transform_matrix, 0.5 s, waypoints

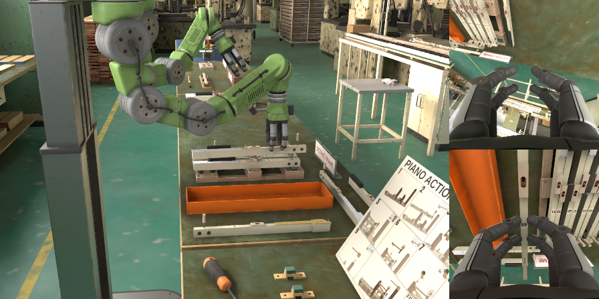R 528 8 143, 2 -1 -100, 0 100 -1, 6, tips 18 -10 146, 18 11 146, -18 11 145, -18 -11 145. L 467 463 310, 52 -24 -82, 3 96 -26, 21, tips 18 18 146, 18 -19 147, -18 -19 146, -18 19 146. Base. Camera 218 -1373 634, 9 94 -34, 99 -10 0
right matrix: -1.000 -0.003 0.020 0.528 -0.003 1.000 -0.010 0.008 -0.020 -0.010 -1.000 0.143; gripper: 0.006; thumb: 0.018 -0.010 0.146; index: 0.018 0.011 0.146; middle: -0.018 0.011 0.145; ring: -0.018 -0.011 0.145
left matrix: -0.851 0.035 0.524 0.467 -0.108 0.965 -0.240 0.463 -0.514 -0.261 -0.817 0.310; gripper: 0.021; thumb: 0.018 0.018 0.146; index: 0.018 -0.019 0.147; middle: -0.018 -0.019 0.146; ring: -0.018 0.019 0.146
base: 0.000 0.000 0.000

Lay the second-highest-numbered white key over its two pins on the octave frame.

right matrix: -0.999 -0.013 0.034 0.530 -0.013 1.000 0.000 0.111 -0.034 -0.001 -0.999 0.132; gripper: 0.000; thumb: 0.018 0.016 0.129; index: 0.018 -0.027 0.120; middle: -0.018 -0.025 0.121; ring: -0.018 0.025 0.121
left matrix: -0.851 0.037 0.524 0.467 -0.107 0.964 -0.242 0.463 -0.515 -0.262 -0.817 0.310; thumb: 0.018 0.019 0.146; index: 0.018 -0.019 0.146
